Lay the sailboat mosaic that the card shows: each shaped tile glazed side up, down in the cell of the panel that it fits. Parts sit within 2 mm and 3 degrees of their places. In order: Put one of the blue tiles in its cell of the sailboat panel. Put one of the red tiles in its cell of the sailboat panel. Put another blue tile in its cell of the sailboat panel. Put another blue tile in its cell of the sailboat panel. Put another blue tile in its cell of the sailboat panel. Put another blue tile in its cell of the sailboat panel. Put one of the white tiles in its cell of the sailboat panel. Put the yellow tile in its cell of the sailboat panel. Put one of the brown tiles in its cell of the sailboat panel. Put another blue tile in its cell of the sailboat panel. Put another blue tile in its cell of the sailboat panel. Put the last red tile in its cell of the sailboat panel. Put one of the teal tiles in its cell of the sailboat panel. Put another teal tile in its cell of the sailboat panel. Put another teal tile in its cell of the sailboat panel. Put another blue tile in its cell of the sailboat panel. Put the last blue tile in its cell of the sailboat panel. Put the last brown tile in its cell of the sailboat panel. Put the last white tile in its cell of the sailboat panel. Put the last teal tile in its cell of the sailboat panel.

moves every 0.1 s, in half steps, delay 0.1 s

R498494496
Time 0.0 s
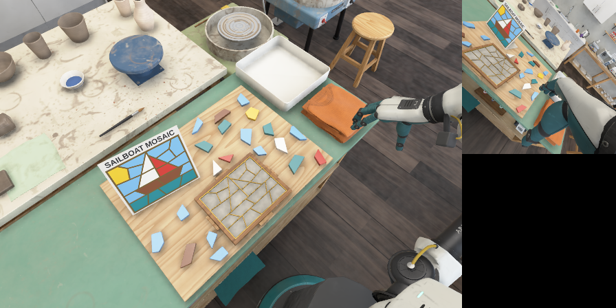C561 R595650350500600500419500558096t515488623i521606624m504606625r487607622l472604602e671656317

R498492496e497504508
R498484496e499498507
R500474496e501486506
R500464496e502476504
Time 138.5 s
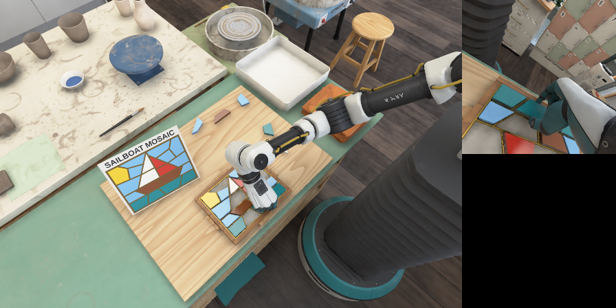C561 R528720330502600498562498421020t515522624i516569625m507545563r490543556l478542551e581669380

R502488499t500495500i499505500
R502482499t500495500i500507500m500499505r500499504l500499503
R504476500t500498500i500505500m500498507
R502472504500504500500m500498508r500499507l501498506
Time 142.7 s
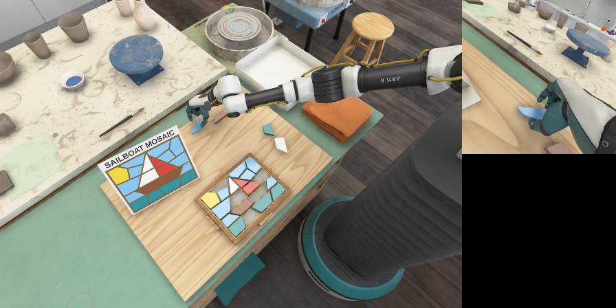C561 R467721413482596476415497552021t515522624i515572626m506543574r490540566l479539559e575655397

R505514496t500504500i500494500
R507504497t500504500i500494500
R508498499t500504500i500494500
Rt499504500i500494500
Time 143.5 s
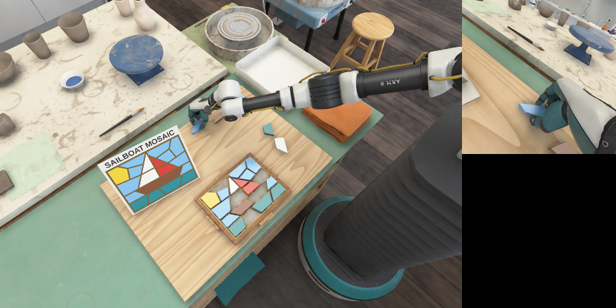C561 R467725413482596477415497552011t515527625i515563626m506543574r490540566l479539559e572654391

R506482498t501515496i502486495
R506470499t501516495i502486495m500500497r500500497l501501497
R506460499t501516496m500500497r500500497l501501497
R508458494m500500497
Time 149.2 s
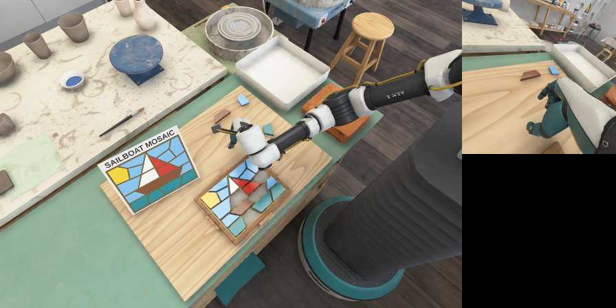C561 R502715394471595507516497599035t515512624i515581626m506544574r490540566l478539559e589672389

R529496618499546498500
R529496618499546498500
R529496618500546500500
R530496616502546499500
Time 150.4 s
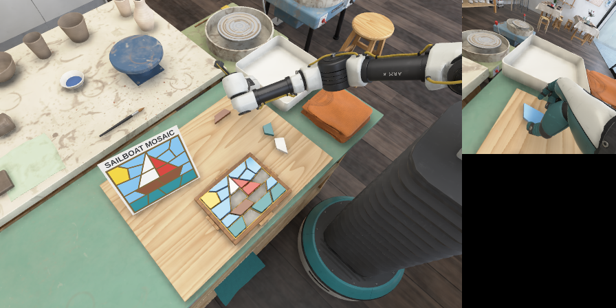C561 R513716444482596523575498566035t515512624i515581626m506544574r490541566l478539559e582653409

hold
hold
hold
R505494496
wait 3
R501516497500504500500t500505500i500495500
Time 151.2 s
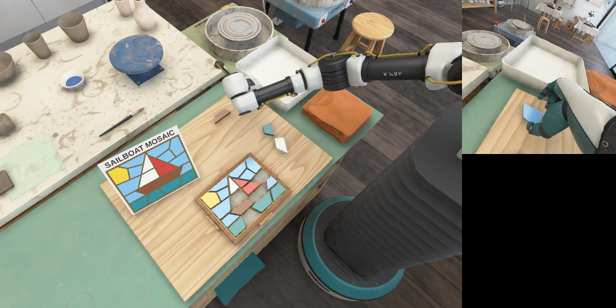C561 R513716444482596523575498566035t515512624i515581626m506544574r490541566l478539559e582653409

R501534497500506500500
R502538495500504500500i500495500
R502528495t500504500i500494500
R505516496t500504500i500494500
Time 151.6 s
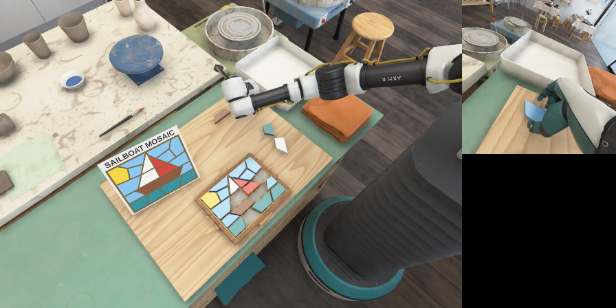C561 R513722444483596523577498564029t515516625i515576626m506544574r490541566l478539559e579657401

R506506498t500504500i500494500
Rt500504500i500494500
Rt500504500i500494500
Rt500505500i500498500
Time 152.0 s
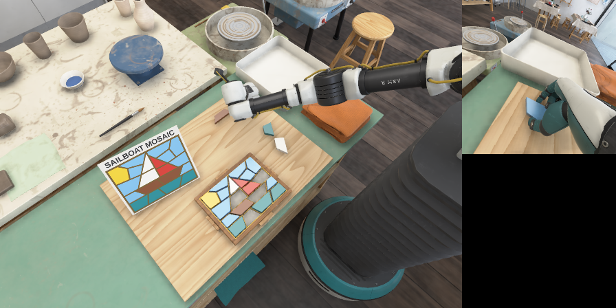C561 R513725444483596524577498564021t516521625i515570626m506544574r490541566l478539559e578658398

Rt500504499i500495498l501500500
Rt500509498i501489497m500500498r500500498l501500498
R506492498t501514497i502484496m500500497r500500497
R506482498t501515497m500500497l501500497
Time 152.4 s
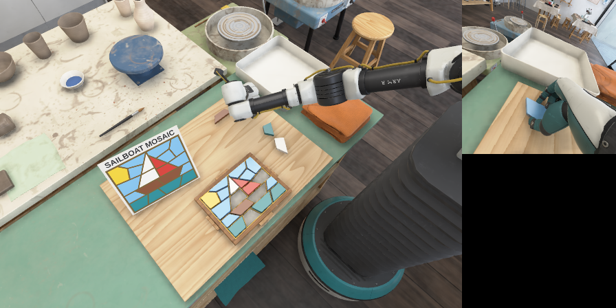C561 R513725444483596524577498564019t515522624i515568625m506544573r490540565l479539558e578658398

R506472498i502485496m500500497r500500497
R504462498t501516496m500500497r500500497l501500498
R504458494500498500500m500500497l500500498
R501462467500486500500m500500497r500500497l500500498
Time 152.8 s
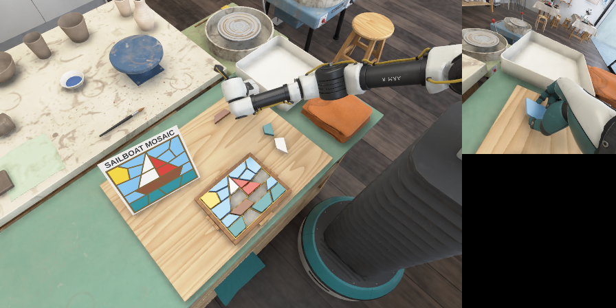C561 R513719444483596524577498564018t515522624i515567625m506544569r490540562l479539555e580657402

R499472437500472500500
R500482413500458500500t501515497m500500497r500501497l500501498
R503488396500448500500
R509492383500438500500m500500497r500501498l500501498
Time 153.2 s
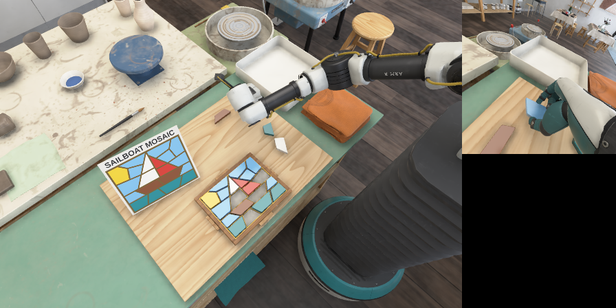C561 R512715430478595520560498580018t515522624i515567625m507544566r490541559l479540553e586655411

R514494374499432498500
R519496372499426498500m500501498r500501498l500501499
R526496372500422500500
R530498372498422501500
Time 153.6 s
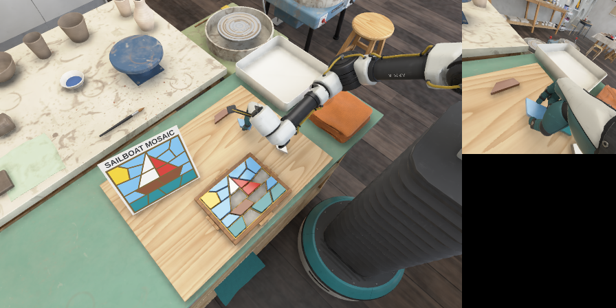C561 R515714404472596507513497599019t515522624i515567625m507544563r490542557l478541551e594659415

R532498376498424501500
R533498375500422500500
R534500377500422500500
R532500386498428501500
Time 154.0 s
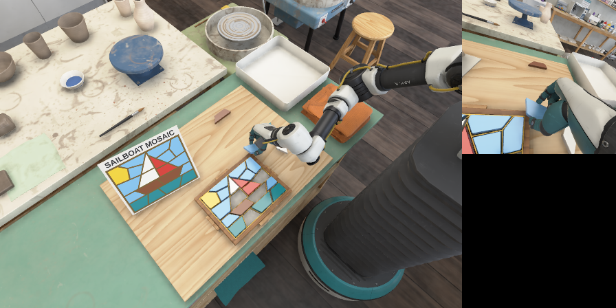C561 R522714377473596490458497591019t515522624i515567625m507545563r490542556l478541551e606670412

R525500400498436501500
R518502425500452500500
R511506445500466500500
R506510467498480501500
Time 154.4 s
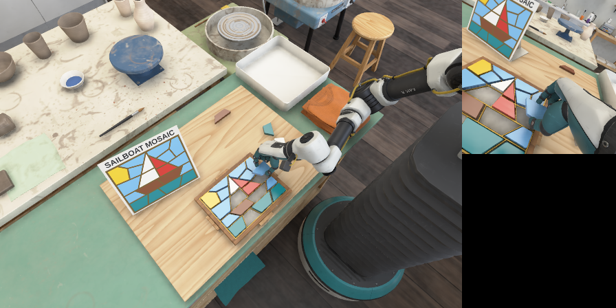C561 R527715358479596480425497566019t515522624i515567625m507545563r490542556l478541551e616678405

R503514486
R502512495
hold
hold
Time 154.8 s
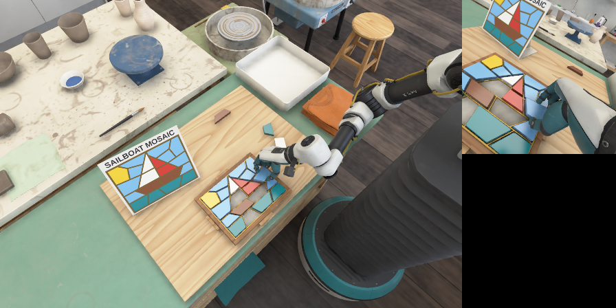C561 R528718355480596478421497561019t515522624i515567625m507545563r490542556l478541551e619680403

hold
hold
R500498500
R497500499
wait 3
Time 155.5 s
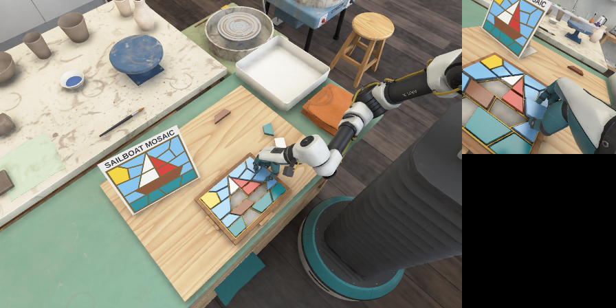C561 R527718355480596478421497561019t515522624i515567625m507545563r490542556l478541551e618680403

R500498500500502500500
R500502500
R500502500499502498500
hold
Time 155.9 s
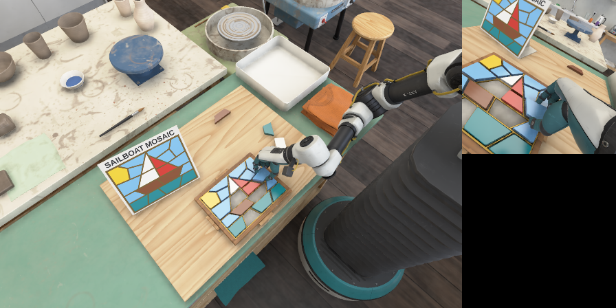C561 R527718355480596478422498562019t515522624i515567625m507545563r490542556l478541551e618680403

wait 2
R499498498t501508499i501493499r500501500
Rt499500500i500499500r500500499
Rt500498500i500502500r500499500
Rt500496500i500504500r500499500
R501492497t500492500i500510500m500499503r500499502l500499501
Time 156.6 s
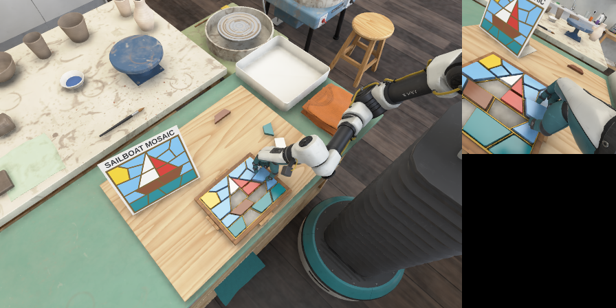C561 R527719356481596478422498562021t515520625i515568626m507545563r490542556l478541551e618680403

R501488497t500494500m500500506r500499504l500499504
R501482497t500498500m500500506l500499503
R497480503502500499500i500501500m500500506r500499506l501499505
R483482527506504498500m500499505l501499504
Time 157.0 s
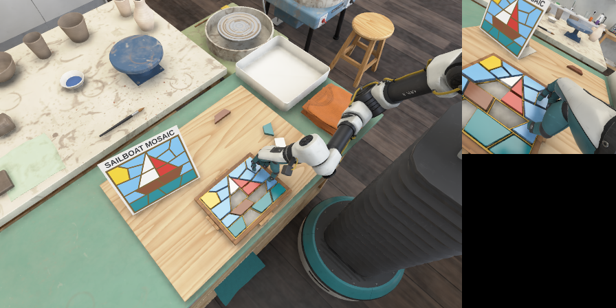C561 R527717355480596478422498562032t515514624i515578626m507544568r490540560l478540554e617679403

R466488554510508493500m500499504r500500504l501499504
R449494583513510490500m500500503r500500502
R437496603512510488500r500500502
R436496614512508488500l500500501
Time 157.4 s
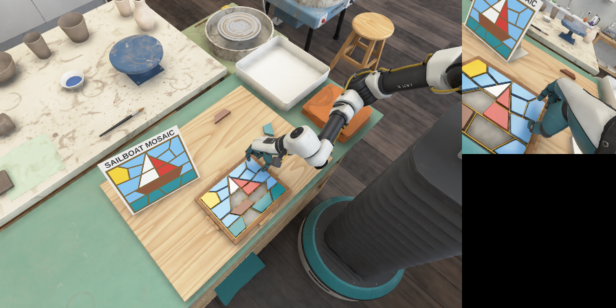C561 R521715366484597485425498566030t515515624i515578626m507543573r490540565l479539559e608670412

R439496616513508490500
R441496617511508491500
R444496618509508492500
R445496619510508493500
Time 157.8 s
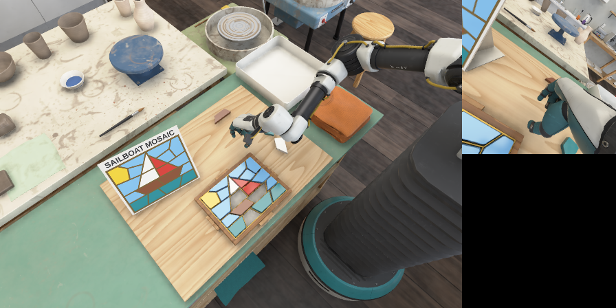C561 R507715391491599494429498570030t515515624i515578626m507544574r490540566l479539560e594648424

R446498619510506493500
R453498605508504494500
R465498587507504495500
R477498562505504496500
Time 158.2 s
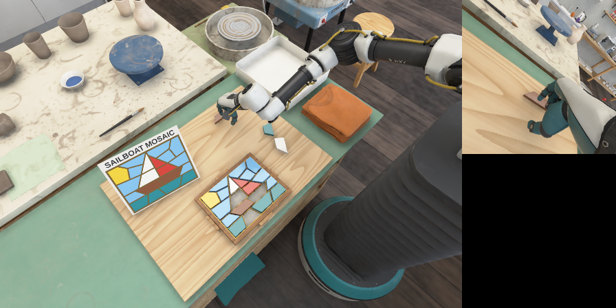C561 R496715416496600500432498573030t515515624i515578626m507544574r490540566l479539560e589641424

R487498540
R497498519
R502498506
hold
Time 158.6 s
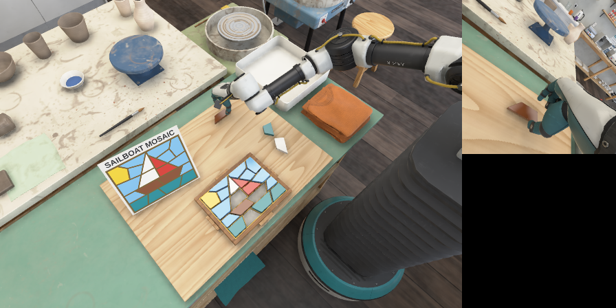C561 R492716427498600502433498574030t515515624i515578626m507544574r490540566l479539560e588644422

hold
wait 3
R503494497
hold
R504494498
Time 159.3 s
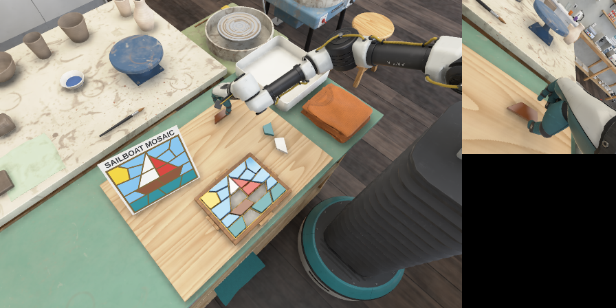C561 R492716427498600502433497574030t515515624i515578626m507544574r490540566l479539560e588644422

hold
hold
R498514494t500505500i500493500
R493532488
